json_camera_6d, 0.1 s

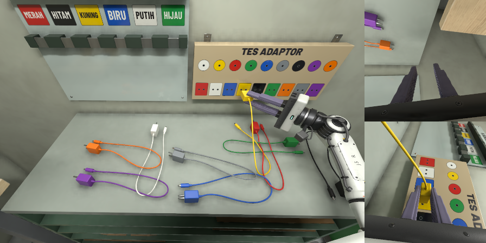R 255 -90 593, -78 -42 46, 0 -73 -68, 23. L -470 63 351, -22 6 97, -95 21 -22, 40. Base. Head -16 43. Camera 500, 0 -73 -68
{"right": {"position": [0.255, -0.090, 0.593], "rotation": [-0.623, 0.534, -0.571, -0.002, -0.731, -0.682], "gripper": 0.023}, "left": {"position": [-0.470, 0.063, 0.351], "rotation": [0.220, 0.976, -0.013, -0.951, 0.211, -0.225], "gripper": 0.040}, "base": [0.000, 0.000, 0.000], "head": [-0.279, 0.752]}

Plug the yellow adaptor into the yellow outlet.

{"right": {"position": [0.255, -0.097, 0.600], "rotation": [-0.623, 0.534, -0.572, -0.002, -0.732, -0.681], "gripper": 0.000}, "left": {"position": [-0.470, 0.063, 0.351], "rotation": [0.220, 0.976, -0.013, -0.951, 0.211, -0.225], "gripper": 0.040}, "base": [0.000, 0.000, 0.000], "head": [-0.277, 0.750]}
